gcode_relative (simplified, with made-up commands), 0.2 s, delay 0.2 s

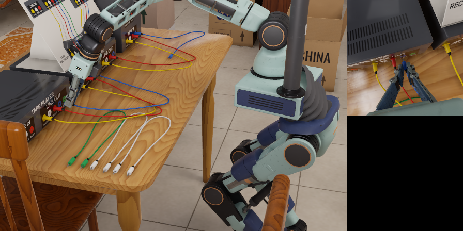R 547 456 813, 42 9 -91, 21 -98 0, 11. Base. Camera -494 1634 1571, 43 -77 -47, -88 -48 -1

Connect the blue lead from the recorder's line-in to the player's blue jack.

G91 G1 X4.6 Y0.5 Z-0.1 A0.0 B0.0 C-0.3 S0.4
